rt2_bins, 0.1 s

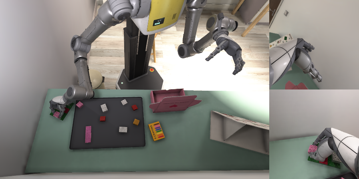R 229 -766 47, 34 -44 -83, -81 -58 -2, 14, tips 15 30 134, 18 71 135, 7 48 67, -11 46 60. L 524 16 441, 47 -86 -20, -88 -46 -10, 104, tips 9 10 133, 25 -112 135, 6 -113 135, -11 -113 131. Base. Camera 677 -520 943, -38 25 -89, 47 88 5

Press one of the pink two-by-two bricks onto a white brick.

0 128 128 126 128 128 128 255 128 128 128 128 128 128 128 128 128 128 128 128 128 128 128 128 128 128 0 128 128 128 128 128 128 128 128 128 128 128 128 128 128 128
